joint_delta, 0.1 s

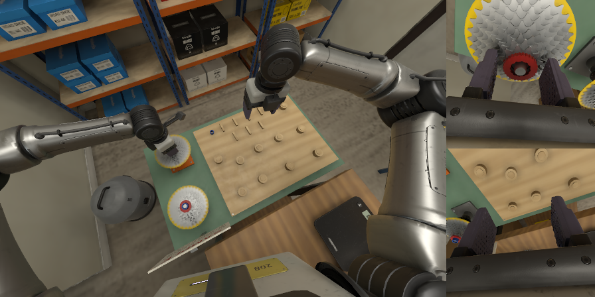R joints 89 43 -78 115 94 -101 71, 460 -170 312, 0 0 -100, 3 -100 0, 69. L joints 95 38 -112 113 86 -71 -167, 466 154 157, 0 0 -100, -88 -47 0, 54. Torso joints 392. Base. Camera 215 -11 687, 35 -7 -93, -19 -98 0

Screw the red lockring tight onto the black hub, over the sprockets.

L500501501500501499520500
